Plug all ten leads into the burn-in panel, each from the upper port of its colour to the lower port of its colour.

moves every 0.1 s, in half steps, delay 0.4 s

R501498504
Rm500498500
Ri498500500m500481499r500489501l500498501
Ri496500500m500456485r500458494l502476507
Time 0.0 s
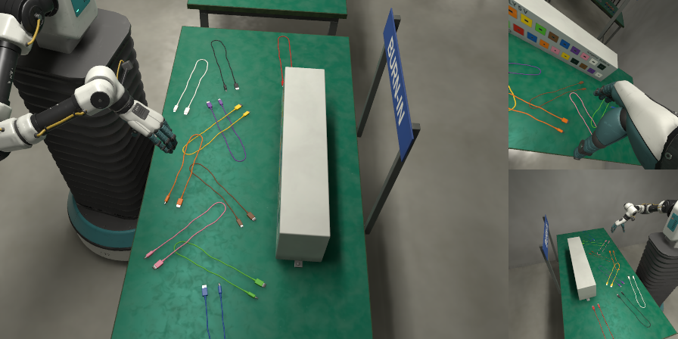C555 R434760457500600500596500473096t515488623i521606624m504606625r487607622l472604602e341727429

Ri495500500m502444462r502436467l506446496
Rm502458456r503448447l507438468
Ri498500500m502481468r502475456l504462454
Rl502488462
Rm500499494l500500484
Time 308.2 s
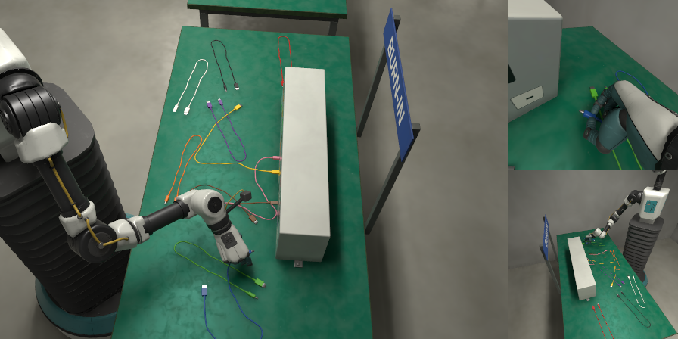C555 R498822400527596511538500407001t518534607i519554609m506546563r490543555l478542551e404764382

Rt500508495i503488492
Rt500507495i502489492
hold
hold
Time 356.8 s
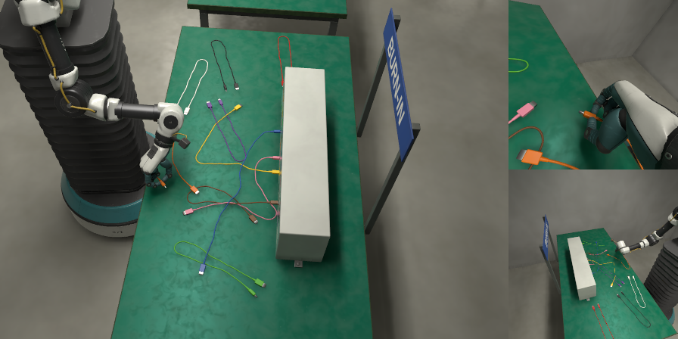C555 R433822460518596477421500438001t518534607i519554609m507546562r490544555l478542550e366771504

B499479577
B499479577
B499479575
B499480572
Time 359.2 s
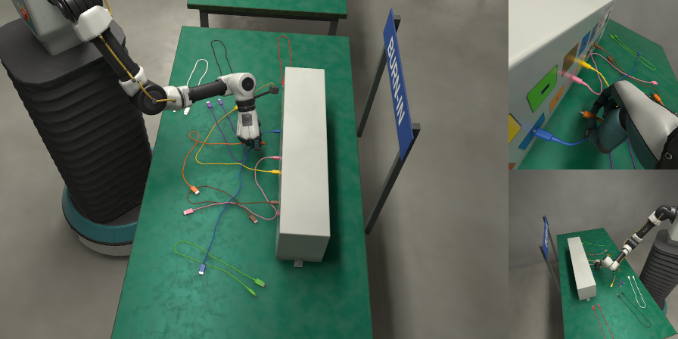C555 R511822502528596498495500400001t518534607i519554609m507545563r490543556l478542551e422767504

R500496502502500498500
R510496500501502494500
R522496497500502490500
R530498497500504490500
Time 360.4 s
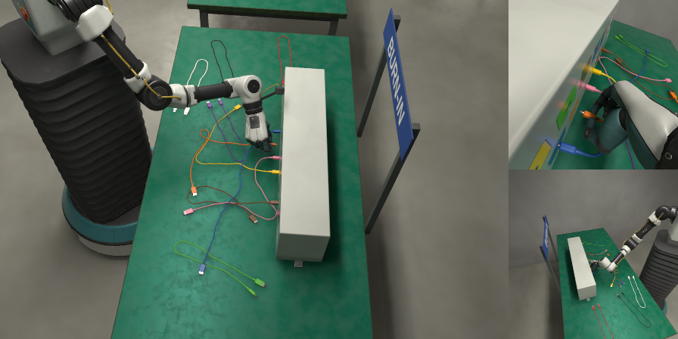C555 R521822501540592498492501400001t518534607i519554609m507546562r490544556l478542551e426765507

hold
Rt501513492i504482487m500499501
Rt501510494i504485489
Rt501511493i504483488
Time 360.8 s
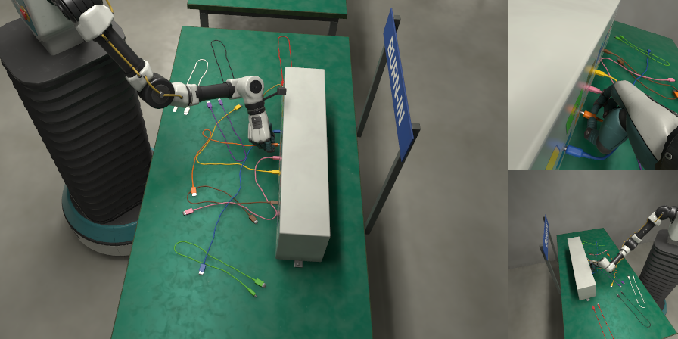C555 R523822501541591497491501400001t517534607i519554609m507546562r490544556l478542551e428764509

Rt501513492i504482487
Rt502515490i505481485
Rt501513491i504482486r500500499
R500496502501500506500t501510494i504485489
R500494502500500512500
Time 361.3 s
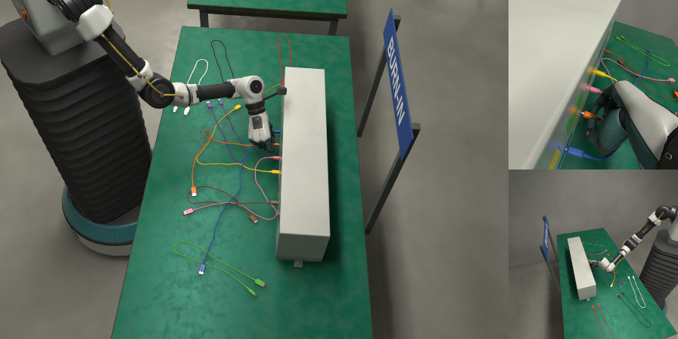C555 R523822501541591497491501400001t517534607i519554609m507545562r490544556l478542551e428764509

R502492502501500518500
R502492500501500520500t501513492i504482487
R502490500501498518500t502516490i505480484
R504492499500494512500t502518488i505478482
R504494499501498508500t503521486i506476479
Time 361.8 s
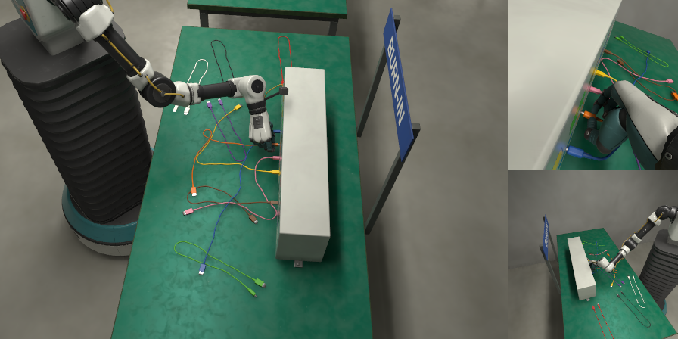C555 R523822501538593498491501400001t517534607i519554609m507545562r490543555l478542551e429764510

R505496503501506504500t503523483i506474476
R505496505500510498500t504524483i507474475
R505498505498506490500
R507498503500498490500
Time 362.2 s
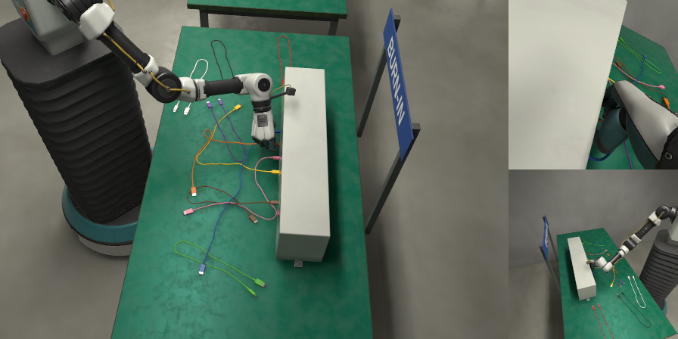C555 R523821500526596498492500400001t517534607i519554609m507545562r490543555l478542551e433761512

R508498501501492494500
R508494499500492498500
R508494501500498502500
R509494503
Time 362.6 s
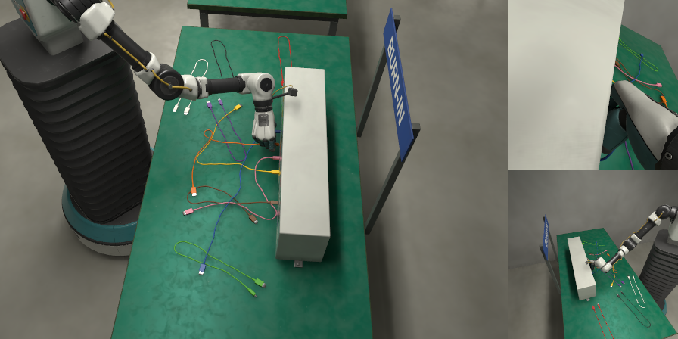C555 R523821500527596497488500401000t516535607i519555609m507545563r490543555l478542551e435760514

hold
hold
R507496503500500500500
R507494503500500502500
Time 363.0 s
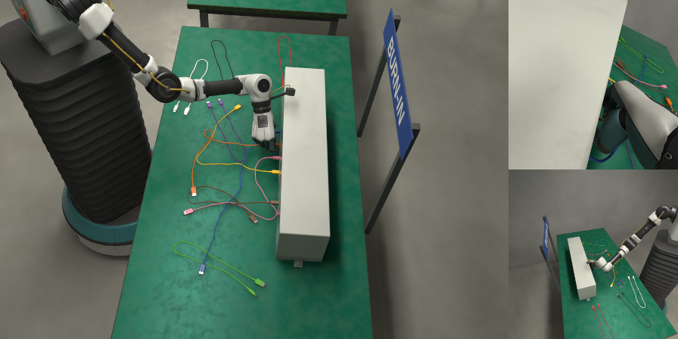C555 R523821500528596498491501400000t516535607i519555609m507545563r490543555l478542551e434761512

R507494505501500504500
R509496505500502500500
R509496507499504496500
R509496505499502494500
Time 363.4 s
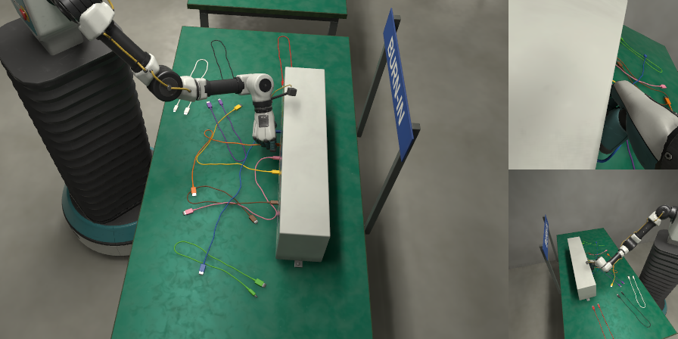C555 R524821500528596498490501400000t515535607i519555609m507545563r490543555l478542551e435760513

R510496502499496494500
R510496502500494498500
R510494502500496502500
hold
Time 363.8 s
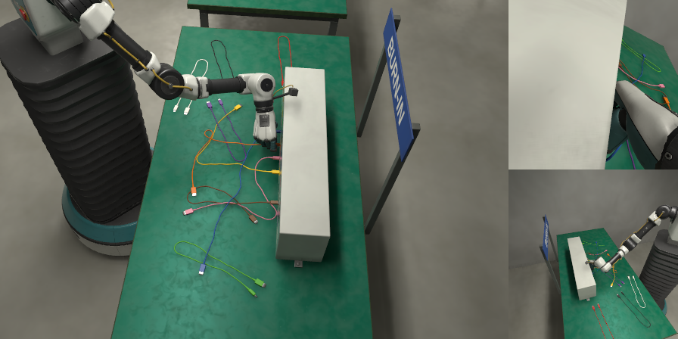C555 R524821500527596498489501401000t515535607i519555609m507545563r490543555l478542551e436760514

hold
R505494503
R498496502
R492496503
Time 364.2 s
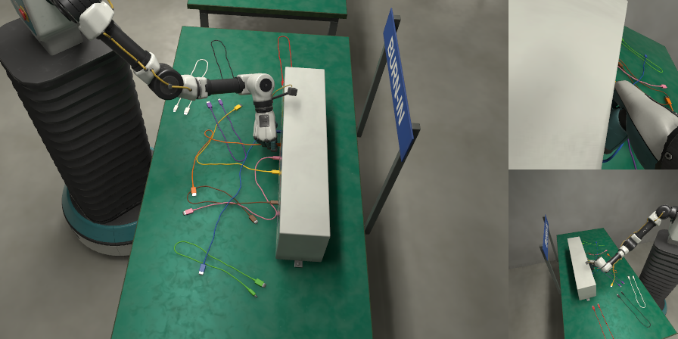C555 R525821500528596498490501400000t516535607i519555609m507545563r490543555l478542551e435760514

R488496502
Rt506522484i507474476
Rt505518488i506477480
Rt503515490i505480483m500501499
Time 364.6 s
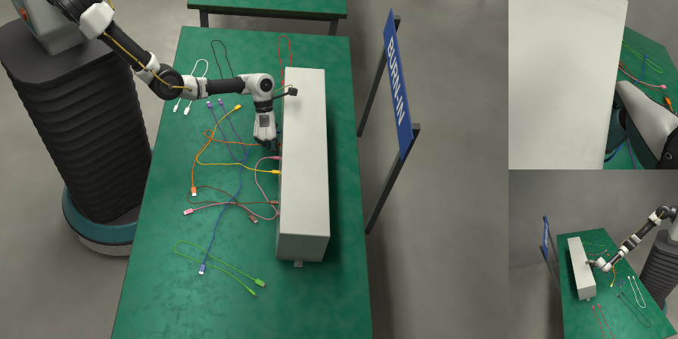C555 R525821500528596498491501400000t516535607i519555609m507545563r490543555l478542551e435760513

Rt502518488i505478481
R494498499t503520485i506476478
Rt501511494i503486491m500500501
Rt500501500i499500500m500499501
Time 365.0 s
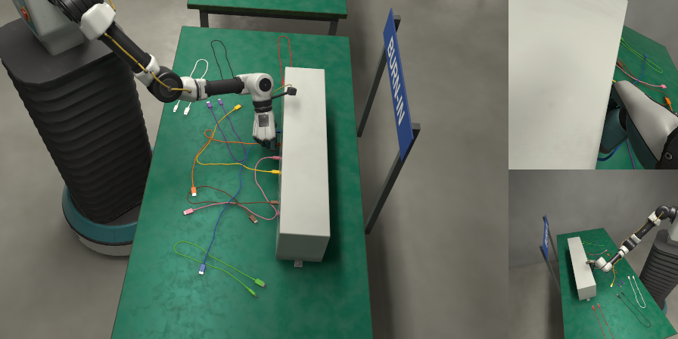C555 R524821501528596498491501400000t518534607i519554609m507545563r490543555l478542551e434761512

Rt500498500i500502500
Rt500495500i500505500
Rt500492499i499511499m500499503r500499502l500499501
Rt499492500i499510499m500499506r500498506l501498505
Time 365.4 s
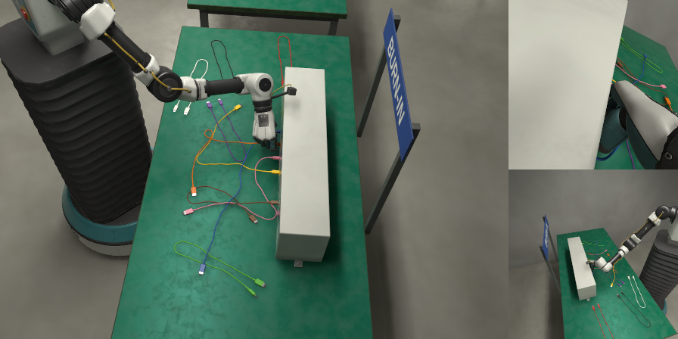C555 R524821501528596498491501400001t518534607i519554609m507546562r490543555l478542551e434761512

Rt499499500i499506499r500498504l500499504
Rt500503499i500501499m500500506r500498506l501498504
R494488501t500503499i500500499m500500506r500499505l500499504
R486474502l501499504
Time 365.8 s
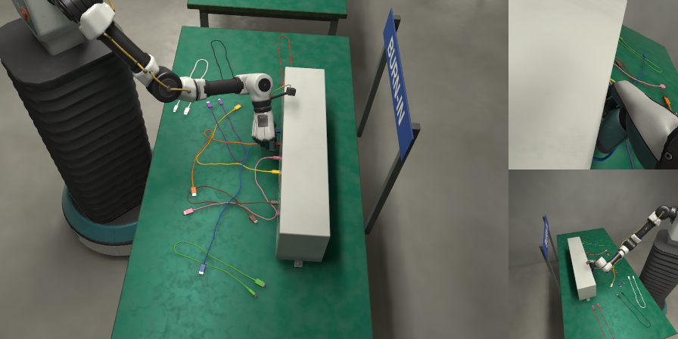C555 R523821501528596498491501400008t518529607i518559609m507545563r490543556l478542551e434761512

R468462503500498498500l500500503
R444460505500494498500r500500502
R431466511500486498500i500501500l500500501
R432478520498476502500
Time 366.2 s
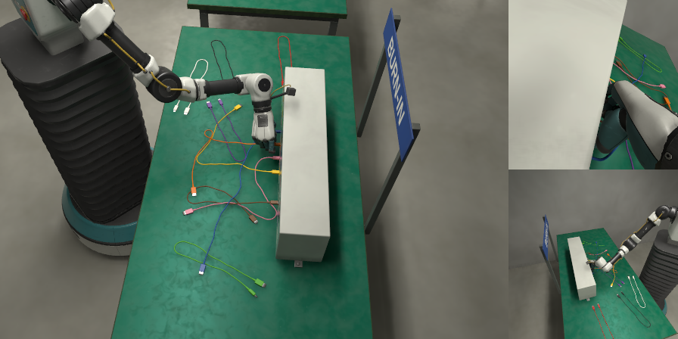C555 R523821501528596498491501400012t518528607i518565608m507544570r490541562l479539555e433761512

R447488526499468504500t500499500
R464498528499464506500
R474502528499462508500
R478504530497462509500
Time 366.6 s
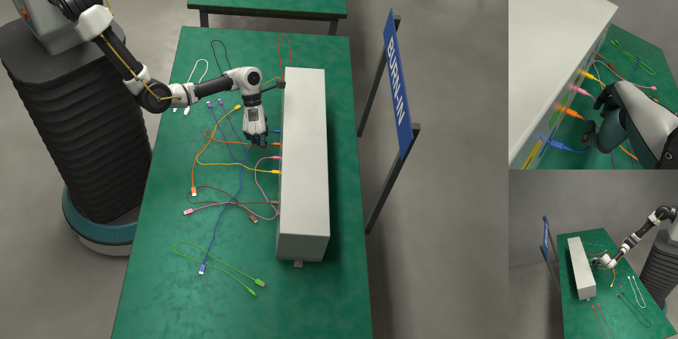C555 R516815502529596499494501400012t518528606i518565607m507544574r490540565l479539559e424765501

R478504530497462509500
R476506530497462507500
R476504530497464507500
R476504530497464507500
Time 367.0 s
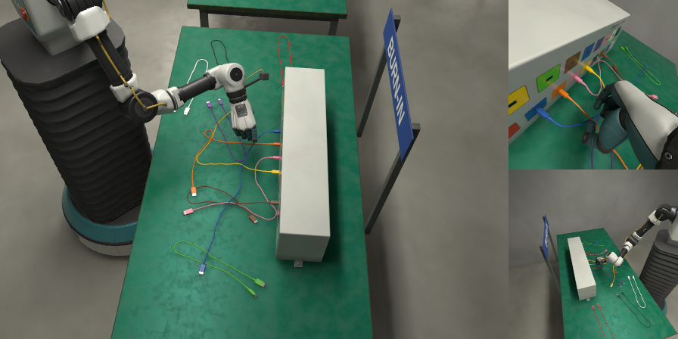C555 R505813507525597505519500402013t518527606i518566607m507544574r490540566l479539560e415767495

R478504530497464507500
R478504530497462507500
R478504530497464507500
R478504530497464505500
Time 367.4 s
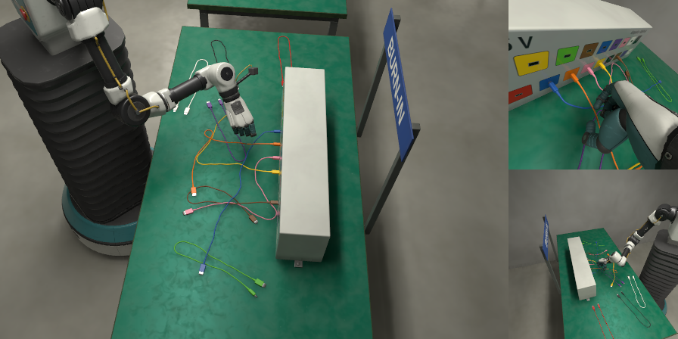C555 R501815513518598508544499410013t518527606i518566607m507544574r490540566l479539560e410768493

R480502525497468505500
R483500521496474503500
R490500514498484502500
hold
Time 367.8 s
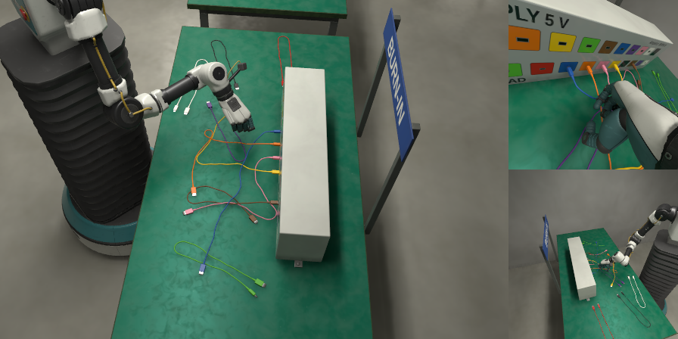C555 R496816519511599509566500425013t518527606i518566607m507544574r490540566l479539560e405769491

hold
hold
hold
hold
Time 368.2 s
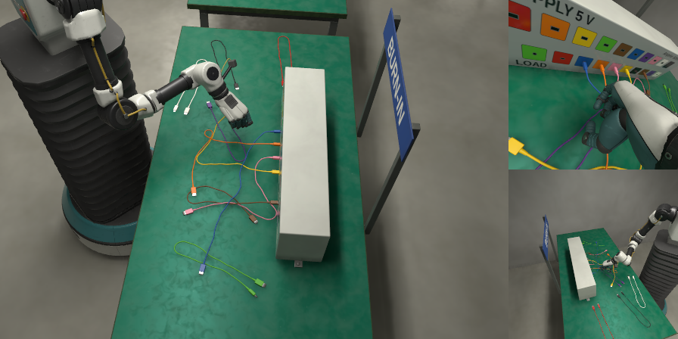C555 R492817523507599508579500438013t518527606i518566607m507544574r490540566l479539560e401770491

R501498504
hold
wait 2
B500500501
B504503511
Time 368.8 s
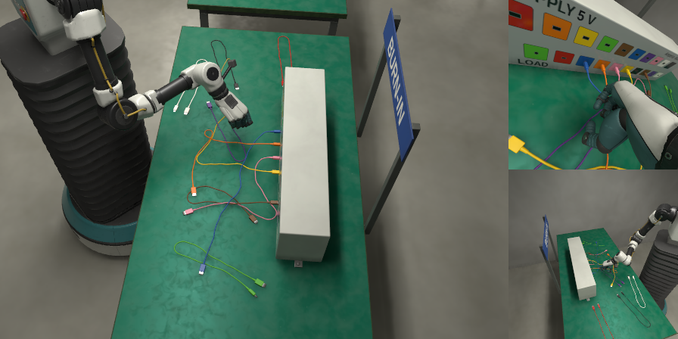C555 R493817523507599509579500439013t518527606i518566607m507544574r490540566l479539560e401770491

B510507528
B516512545
B519515554
B519516555
B516513547
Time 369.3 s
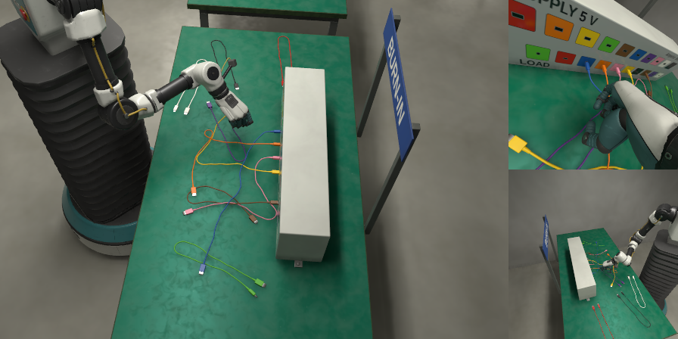C555 R493817525507599509580500439013t518527606i518566607m507544574r490540566l479539560e402770492

B511508532
hold
hold
hold
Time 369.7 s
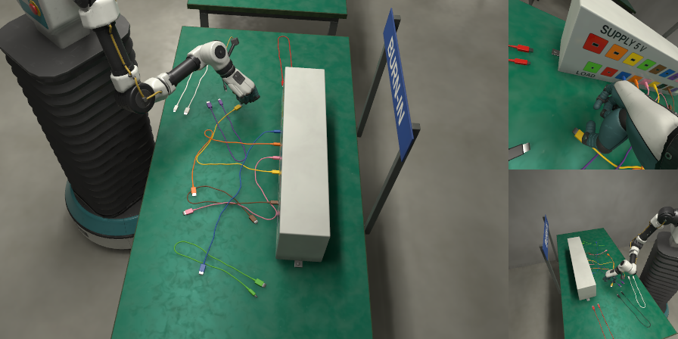C555 R498817557505599510588500452013t518527606i518566607m507544574r490540566l479539560e412770510

hold
hold
hold
hold
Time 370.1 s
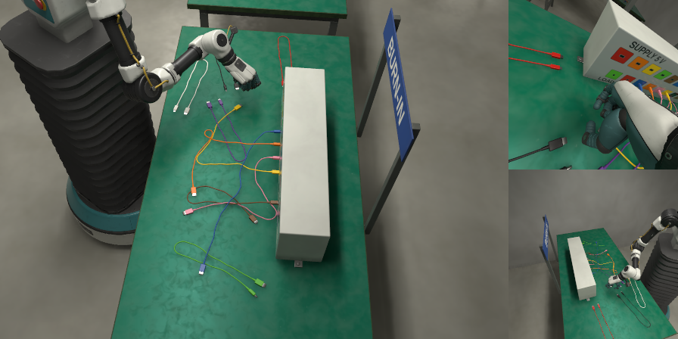C555 R498817567505599510590500457013t518527606i518566607m507544574r490540566l479539560e416770515

hold
hold
R504500526500496500500
R512502555498490500500
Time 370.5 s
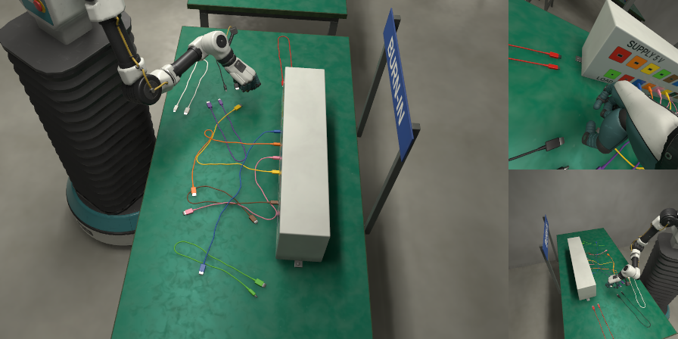C555 R498817567505599510590500457013t518527606i518566607m507544574r490540566l479539560e415770516

R525504586496484502500
R536506597494478502500
R556510592494472502500
R573512573494466502500
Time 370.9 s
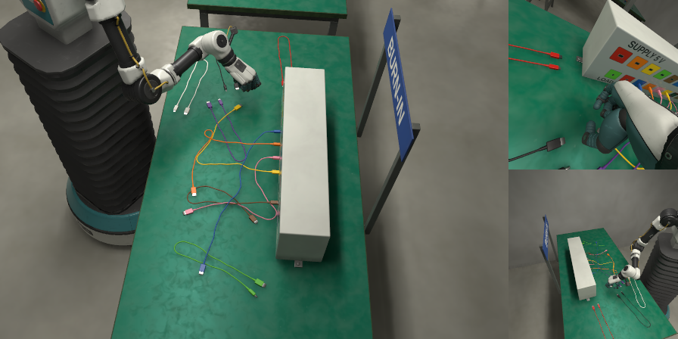C555 R498817568505599510591500458013t518527606i518566607m507544574r490540566l479539560e415770517

R589512544494462502500
R595512514494462500500
R594510476494468500500
R585508449496472500500
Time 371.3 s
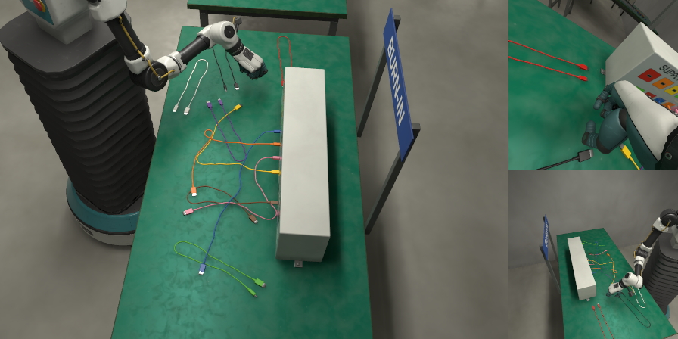C555 R506819586502600507596500471013t518527606i518566607m507544574r490540566l479539560e419773537

R566502444496480498500
R545500453498486498500
R520498475
R505496488
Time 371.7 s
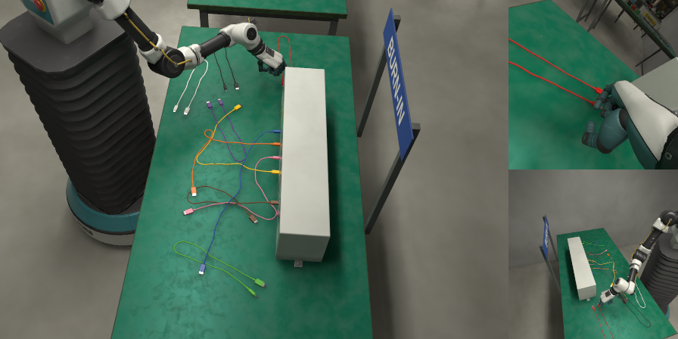C555 R525823590499600502600501496013t518527606i518566607m507544574r490540566l479539560e433767545

hold
hold
hold
hold
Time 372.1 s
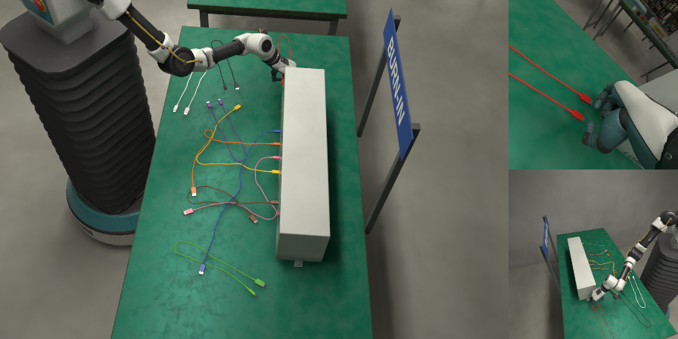C555 R535824581500600500600500507013t518527606i518566607m507544574r490540566l479539560e440763541

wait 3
R495514514
R494530526500502500500
R494536528
R497530518
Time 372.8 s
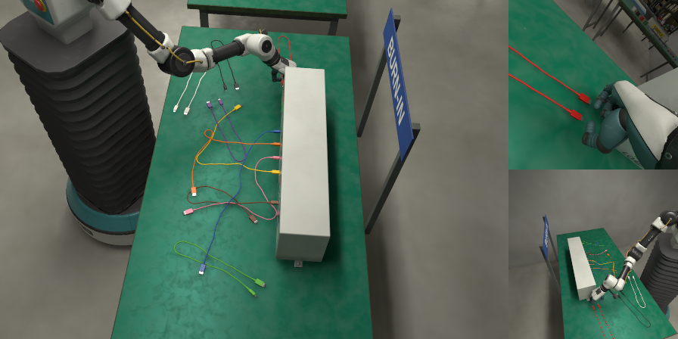C555 R535824581500600500600500507013t518527606i518566607m507544574r490540566l479539560e440763540

R497528508
R498524502
R496516500
Ri500501502
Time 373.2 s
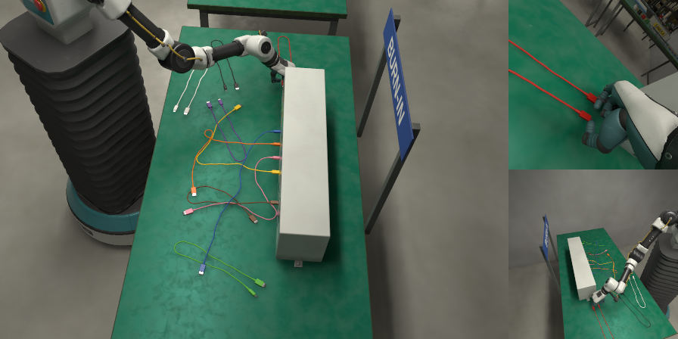C555 R534829585500600500600500506013t518527606i518566607m507544574r490540566l479539560e440763546

Rm499500501
Ri499501502
hold
Rt500503500i500498502
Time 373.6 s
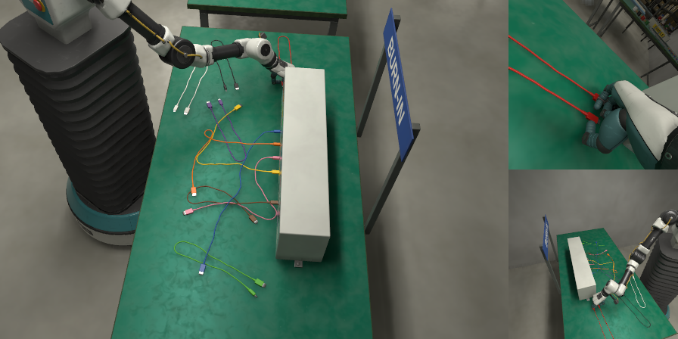C555 R535832586502600501600498506013t518527606i518566606m507544574r490540566l479539560e440762550

R488504495t500506498i501496499m500500499r500500499l500500499
R484494495t501515494i502487494m500500497r500500497l500500498
R486504497t503523488i505478486l501500497
R494512500t503520489i504481489m500500497r500500497l501501497
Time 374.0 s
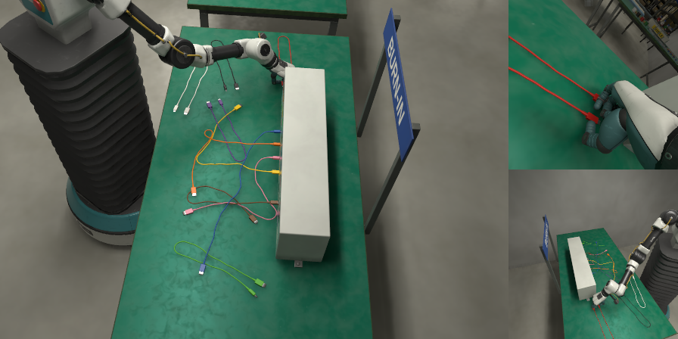C555 R535832586502600501600498506013t518527606i517566607m506544574r490540566l479539560e440762550

R496510500t499490505i498509507m500500502r500500502l500500502
R496510500t499488506i498509507r500500502l500500502
hold
Rt499489505i498509505r500500501l500500501
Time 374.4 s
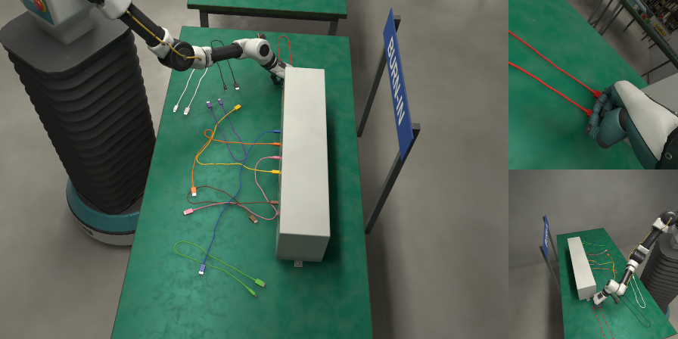C555 R534832586500600501600500506000t519541601i520554601m506544571r490540563l479539557e439763548

Rm500500501
R494510496t499489507
R492502495t500489507i500501500
R492492495t500489507
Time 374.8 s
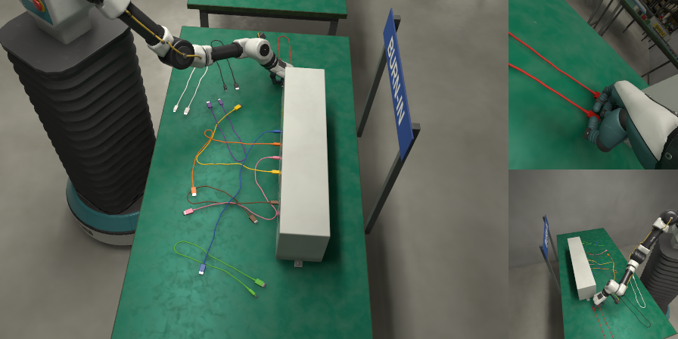C555 R534832586501600501600499506003t518535602i518561607m506544574r490540565l479539559e440763549

R494498498t500495503
R496508500t500503498i500497499
R496512500t501513495i502491496m500500497r500500498l500500498
Rt502518493i503486493r500500497l501500497
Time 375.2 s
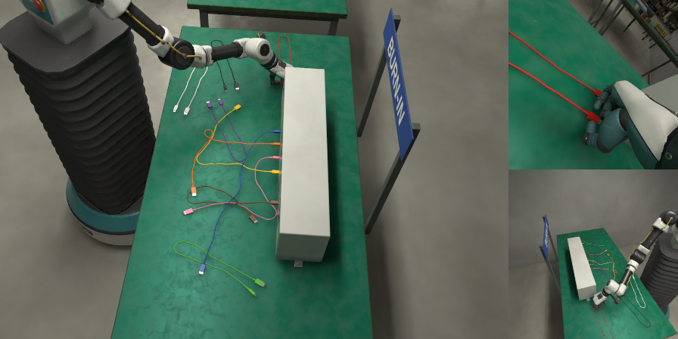C555 R534833586500600500600500506014t517526607i518565608m506543574r490540566l478539559e440763549

Rt502516494i502488494m500500497
Rt501509498i500493498m500500497r500500497l501501497
Rt501504499i500497500m500500497r500500497
Rm500500497l500501498
